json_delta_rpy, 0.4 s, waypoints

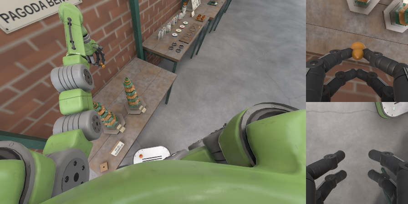R 171 -499 277, 0 0 -100, 35 93 0, 36, tips 18 -26 147, 18 26 147, -18 26 146, -18 -26 146. L 687 261 447, 2 -2 -100, -87 49 -3, 11, tips 18 14 146, 18 -13 146, -18 -7 143, -18 5 144. Base. Camera 100 -4 908, 48 -8 -88, -15 -99 0

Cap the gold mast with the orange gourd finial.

{"right": {"position": {"x": -2.8, "y": -3.6, "z": -1.4}, "rotation": {"roll": 0.2, "pitch": -0.2, "yaw": 0.0}, "thumb": {"thumb_x": 0.0, "thumb_y": -0.1, "thumb_z": 0.0}, "index": {"index_x": 0.0, "index_y": 0.2, "index_z": 0.0}, "middle": {"middle_x": 0.0, "middle_y": 0.1, "middle_z": -0.1}, "ring": {"ring_x": 0.0, "ring_y": -0.1, "ring_z": -0.1}}, "left": {"position": {"x": -3.1, "y": -4.2, "z": 3.0}, "rotation": {"roll": 0.2, "pitch": -0.1, "yaw": 0.0}, "grip": 0.00, "thumb": {"thumb_x": 0.0, "thumb_y": -9.1, "thumb_z": -3.9}, "index": {"index_x": 0.0, "index_y": 12.9, "index_z": -5.6}, "middle": {"middle_x": 0.0, "middle_y": 6.8, "middle_z": -2.9}, "ring": {"ring_x": 0.0, "ring_y": -6.9, "ring_z": -3.0}}, "base": {"forward": -45.3, "left": -70.7, "turn_left": 0.2}}
